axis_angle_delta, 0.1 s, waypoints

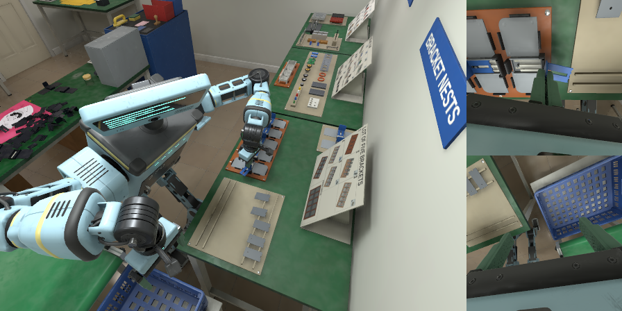R 455 -316 311, 1 0 -100, 1 -100 0, 110. L 372 249 74, -9 3 -100, -9 -100 -2, 1. Base. Camera 729 -397 923, -39 56 -73, 84 54 -3

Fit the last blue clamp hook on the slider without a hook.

right position: 0.1 0.0 0.0; rotation: 0.20 0.51 -0.84 0.9
left position: -1.6 5.8 -0.4; rotation: 0.14 0.05 0.99 12.0; gripper: 0.0
base: 0.0 0.0 0.0
